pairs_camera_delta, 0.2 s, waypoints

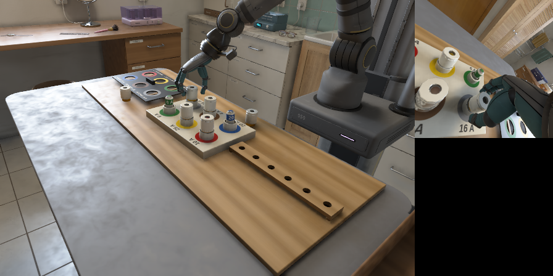R -43 -139 861, -2 85 52, -99 6 -13, 45, tips 12 11 104, 20 68 105, 5 69 105. Base. Camera 408, 4 -86 -52

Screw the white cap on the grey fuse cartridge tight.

position x=-3 y=-6 z=-4 rotation rx=+0.7 ry=-28.1 rz=-15.3 grip=+1 thumb thumb_x=+0 thumb_y=+0 thumb_z=+0 index index_x=+0 index_y=+0 index_z=+0 middle middle_x=+0 middle_y=+0 middle_z=+0 | base forward=+0 left=+0 turn_left=+0.0
